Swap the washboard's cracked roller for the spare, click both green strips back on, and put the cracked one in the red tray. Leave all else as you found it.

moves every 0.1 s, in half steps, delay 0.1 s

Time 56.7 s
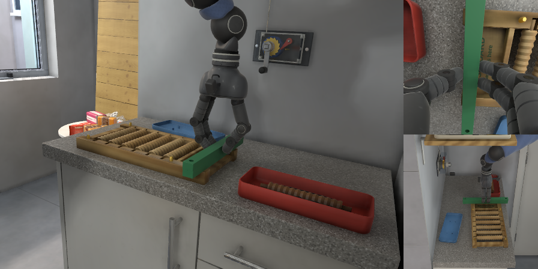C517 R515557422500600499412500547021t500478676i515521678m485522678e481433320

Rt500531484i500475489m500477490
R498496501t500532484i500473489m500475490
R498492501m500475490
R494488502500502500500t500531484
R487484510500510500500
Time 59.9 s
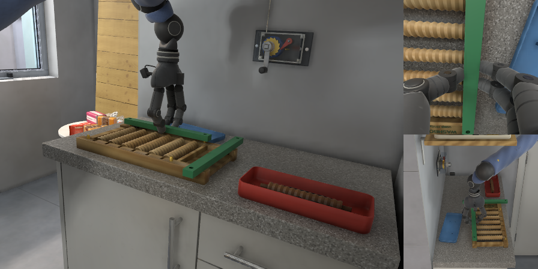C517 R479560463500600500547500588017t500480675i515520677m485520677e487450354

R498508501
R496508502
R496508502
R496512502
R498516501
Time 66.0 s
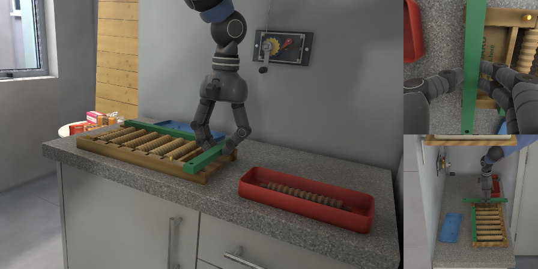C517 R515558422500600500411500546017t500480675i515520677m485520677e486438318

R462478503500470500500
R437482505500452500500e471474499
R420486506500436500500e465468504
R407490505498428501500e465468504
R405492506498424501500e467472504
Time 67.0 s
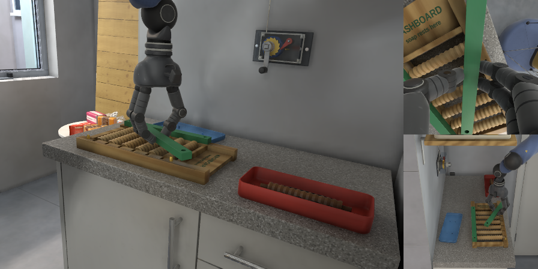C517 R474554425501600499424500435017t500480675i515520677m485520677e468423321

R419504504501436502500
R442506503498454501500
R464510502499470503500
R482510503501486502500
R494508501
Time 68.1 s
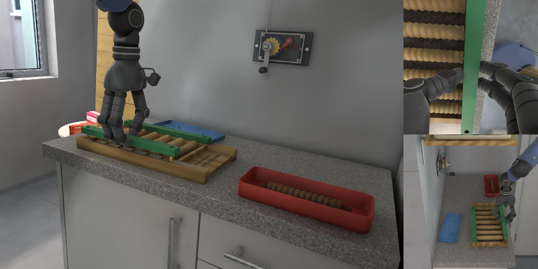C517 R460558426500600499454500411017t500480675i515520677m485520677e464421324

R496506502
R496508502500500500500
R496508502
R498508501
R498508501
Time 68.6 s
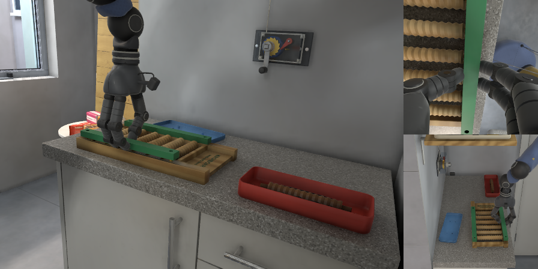C517 R460560427500600499455500411017t500480675i515520677m485519677e466422326

R498508501
R498508501
R498510501
R498514501
R498518501e506506508
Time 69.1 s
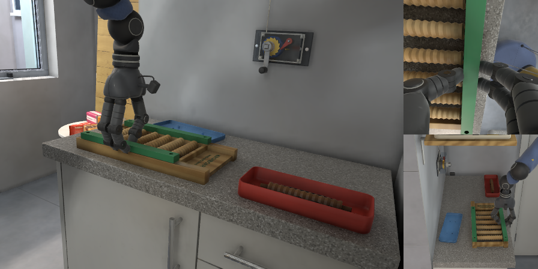C517 R460562426500600499454499411017t500480675i515519677m485519677e467423326

R496520502e506508508
R496522502e510510509
Re512510508
R498498501
hold
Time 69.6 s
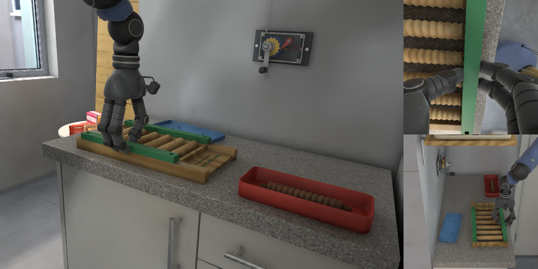C517 R460562427500600499454500411017t500480674i515520677m485520676e466422326

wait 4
R496500502
Rt500524489i500480492m500480492
Rt500508497i500493498m500493498
Rt500499500i500501500m500501500
Rt500498500i500502500m500502500
hold
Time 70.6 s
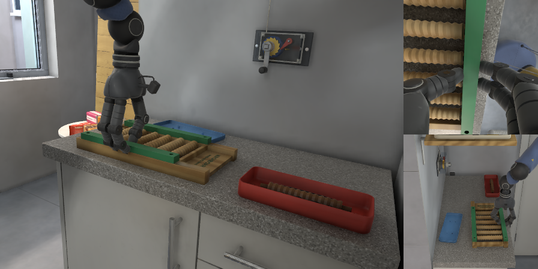C517 R460562427500600499454499411021t500478675i515521677m485521677e466422326

hold
R498498501
R498492501
R498488501
R496478502
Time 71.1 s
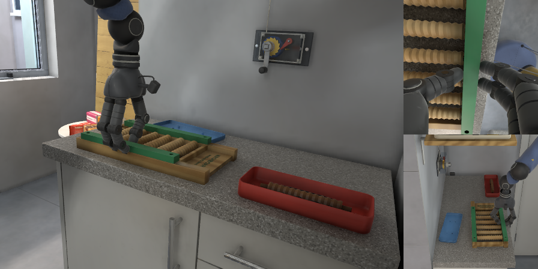C517 R460561427500600500454500411023t500477675i515522677m485522677e466422326

R496470502t500496500i500504500m500504500
R495460498504500498500t500485501i500514501m500514501
R492450492507500495500t500477501i500522501m500522501e479480457
R485434480516500491500t500481501m500519501e470472426
R480422474522500486500i500512500e466472397
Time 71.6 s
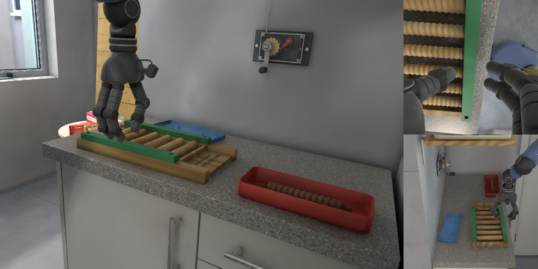C517 R459549425504600506454507411061t500457676i515540678m485540678e460417315

R477416466526500484500e470480385
R476420469526500484500e499504387
R482440479519500488500e514514416
R491464489512500493500e520518450
R495482498e516512476
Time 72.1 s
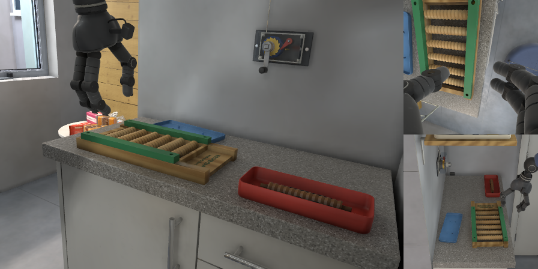C517 R455531418516595526457530415069t500454676i515545678m485545678e458417291

Re511506491
hold
hold
hold
hold
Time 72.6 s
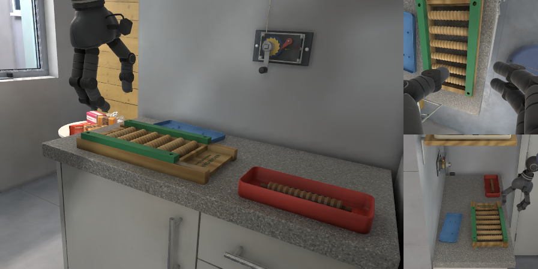C517 R455531418516595526457530415069t500454676i515545678m485545678e459417290

R496498502
hold
hold
hold
hold
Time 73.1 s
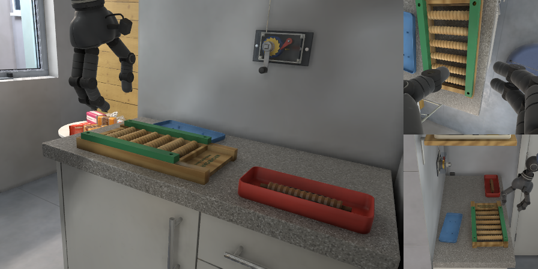C517 R455531418516595526457530415069t500454676i515545678m485545678e459417290

done
